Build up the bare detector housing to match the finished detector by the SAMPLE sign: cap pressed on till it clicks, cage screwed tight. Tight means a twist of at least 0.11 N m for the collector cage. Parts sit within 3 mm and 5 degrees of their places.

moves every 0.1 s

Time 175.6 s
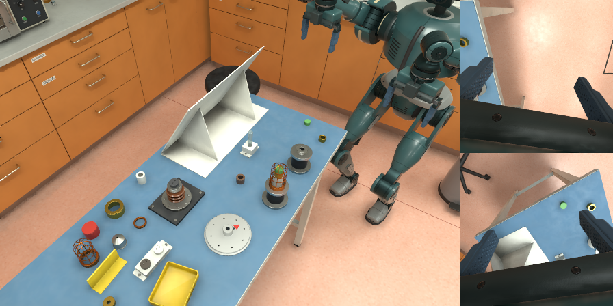C546 R574656523501600500565499424110e571634591 L625669445501600500564500424110e697634436

hold
R500498500 L500498500
R500492500e500492500 L500492500e500492500
R500484500e500483500 L500484500e500483500
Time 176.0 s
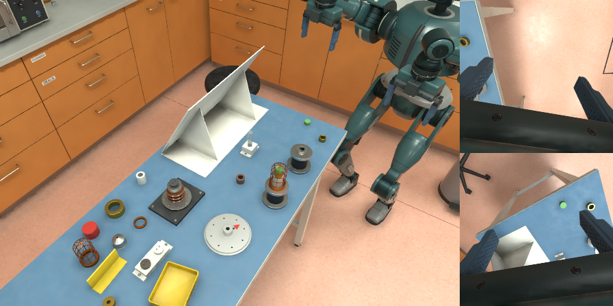C546 R574653523501600500565499424110e571633591 L625666445501600500564500424110e697633436

R501477500e500478500 L500477500e500478500
R500473500e501476499 L500474500e499477501
R500475500e501477499 L500475500e499478501
R500480500e500480500 L500479500e500480500
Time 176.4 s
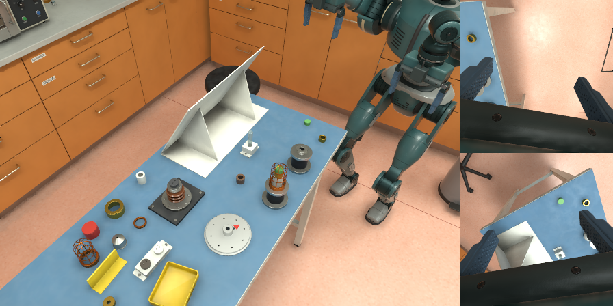C546 R574642523501600500565499424110e572623590 L626655445500600500564500423110e697623436

R500481500e500481500 L500481500e500480500
R500481500e500481500 L500481500e500480500
R500481500e500481500 L500481500e500481500
R500481500e500481500 L500481500e500481500
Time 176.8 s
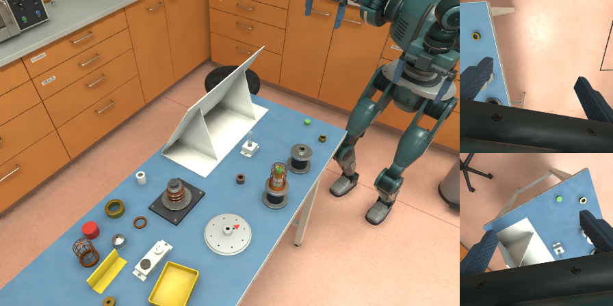C546 R574634523501600500565499424110e572614590 L625646445500600500564500424110e697614436

R500485500e499483501 L500485500e501483499
R500493500e498489502 L500493500e501488498
hold
hold
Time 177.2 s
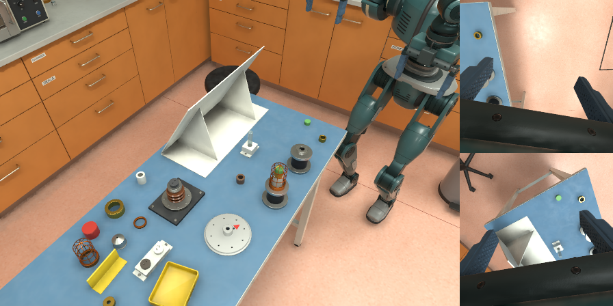C546 R574631523501600500565499424110e571609591 L625644445501600500564500424110e697609436

hold
hold
hold
B502503500
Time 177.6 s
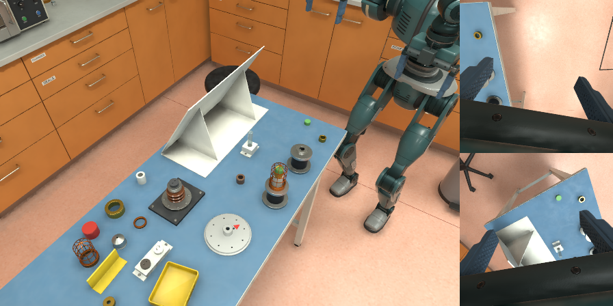C546 R574631523501600500565499424110e571609591 L626644445501600500564500424110e697609436

B507509500
L500500499 B512516500
B517523499
B521528499
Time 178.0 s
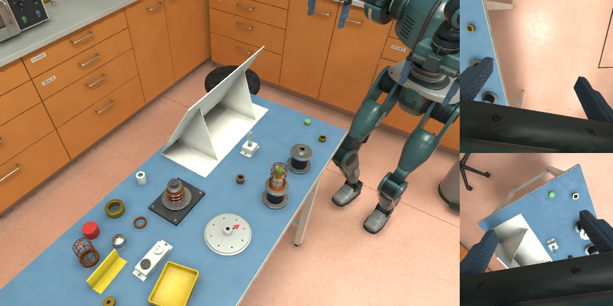C546 R574631516501600500565499424110e572609583 L626643437501600500564500423110e698609428

B523531499
B523531500
B522529500
B519525500
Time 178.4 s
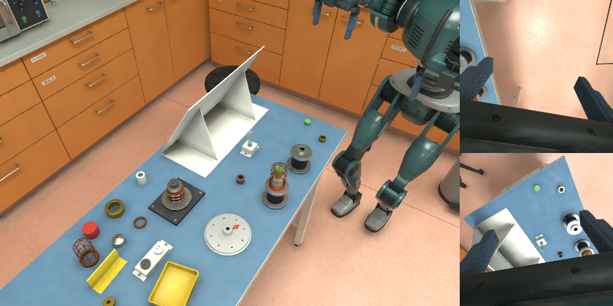C546 R575631497501600500565500424110e573609566 L627644418500600500564500423110e698609411

B514520499
B509513499
hold
B501501499
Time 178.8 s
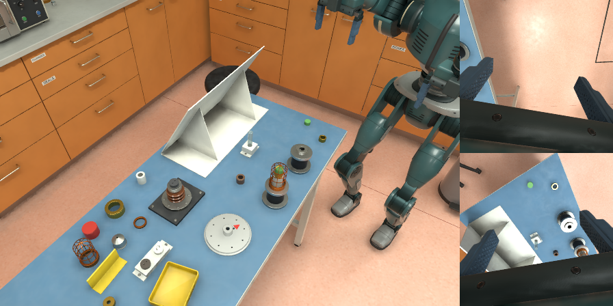C546 R576631491501600500564500424110e573609559 L627644413500600500564500423110e699609403

B500501497
B501504495
B502506493
B503508491
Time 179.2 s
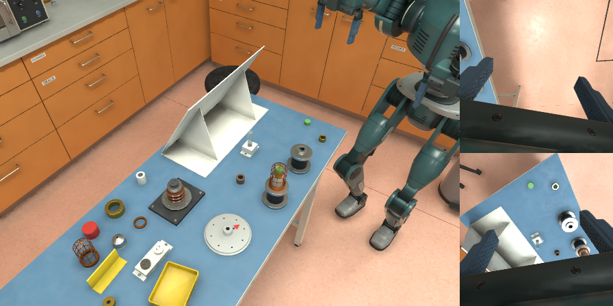C546 R576631492501600500563499423110e574609559 L626643412500600500563500422110e698609402

B504510488
B505512486
B505513484
B505514482
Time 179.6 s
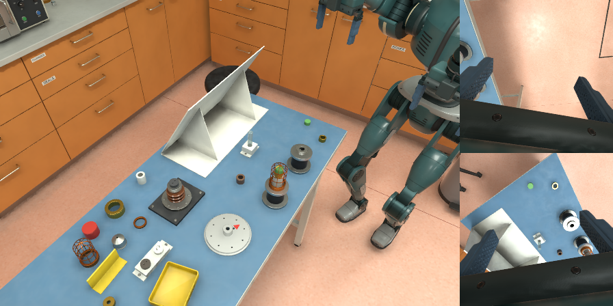C546 R576631491501600500560499420110e578609559 L623644410501600500560500420110e694609397

B506516480
B507517478
B507519477
B508521474
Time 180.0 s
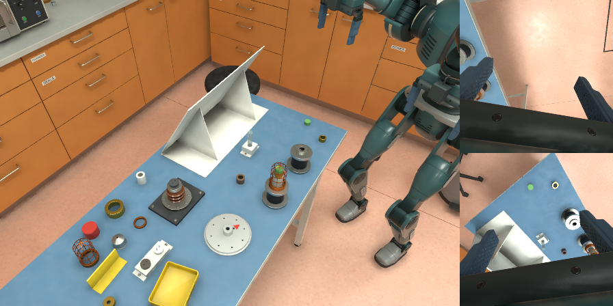C546 R577631492501600500555499416110e583609559 L618643407501600500554500416110e688609389

B509522472
B509523470
B509525469
B510526468
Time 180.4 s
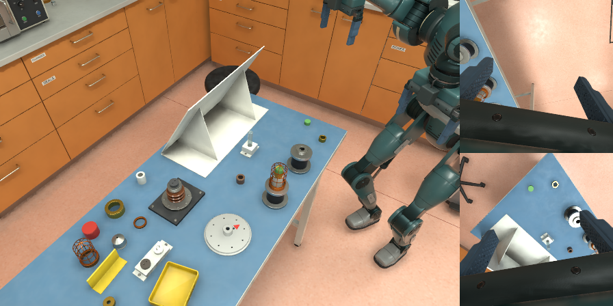C546 R578631492501600500546499411110e590609558 L611643404501600500545500411110e679609379

B511527466
B512529464
B512530463
B512531461
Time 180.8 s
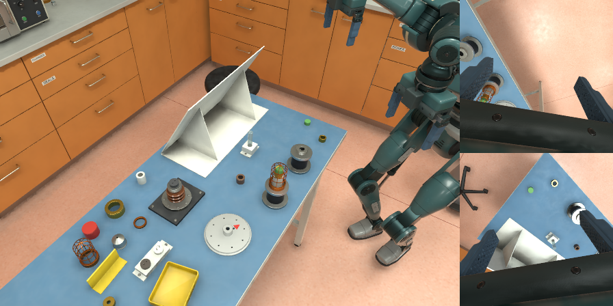C546 R579631491501600500535499406110e598609556 L601643400501600500535500406110e667609368

B512531460
B513532459
B514534458
B514535456
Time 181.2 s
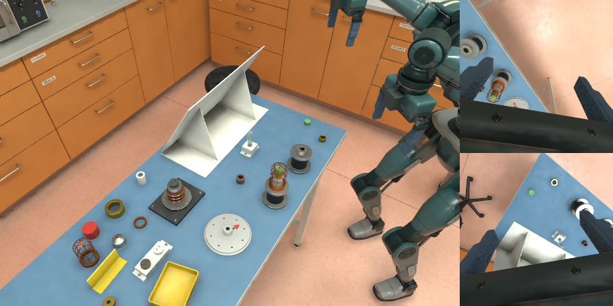C546 R580631491501600499523499403110e607609553 L591643398501600500523500403110e652609358

B514536455
B514536455
B515537453
B516538452
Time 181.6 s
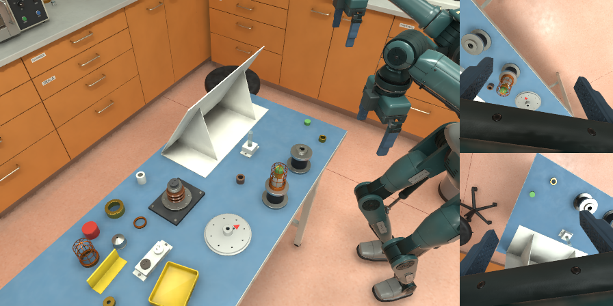C546 R582631490500600499509499400110e617609548 L579643396501600500508500400110e634609348

B516538452
B515538452
B515538451
B516539451
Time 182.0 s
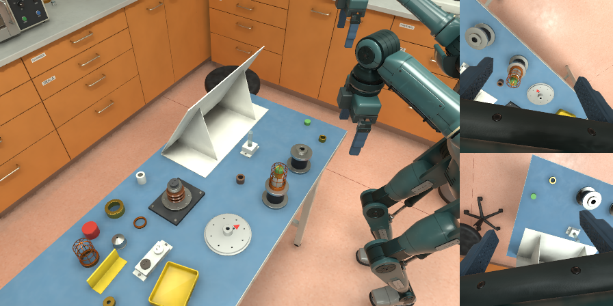C546 R583631489500600499494499400110e627609541 L566643397501600500493500400110e614609341

B516539451
B516540450
B516540450
B517540449
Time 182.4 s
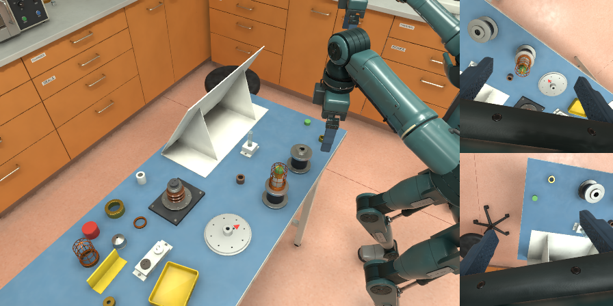C546 R584631488500600499480499402110e636609532 L555643399500600500480500402110e592609337

B516539451
B516539450
B516539451
B516539450
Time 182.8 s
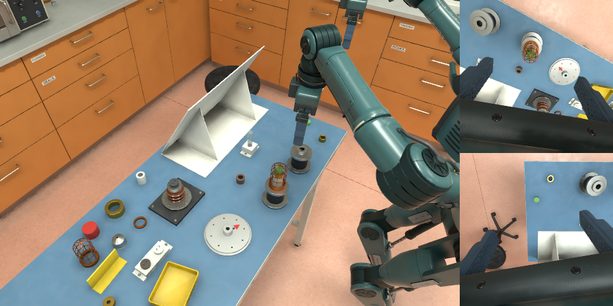C546 R585631487500600499466499406110e642609523 L542643403500600500465500406110e570609337

B516539451
B516538452
B515538453
B515537453
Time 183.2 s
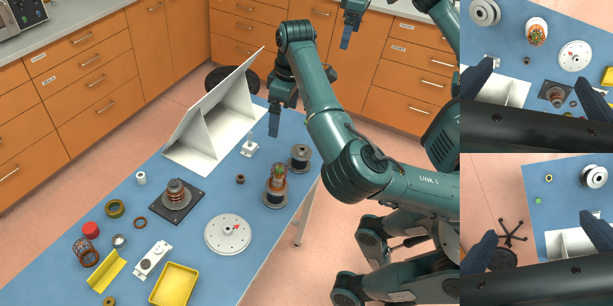C546 R586631485500600499450499413110e648609512 L530643410500600499450500413110e548609339

B515537453
B514536454
B514535456
B514534458
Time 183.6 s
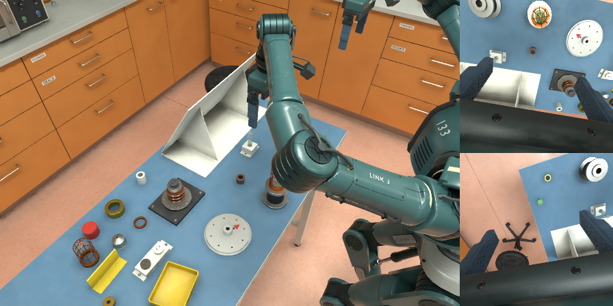C546 R586631484500600499439499421110e652609502 L520643417500600499438500421110e528609345

B513533458
B513532459
B512531461
B512530462
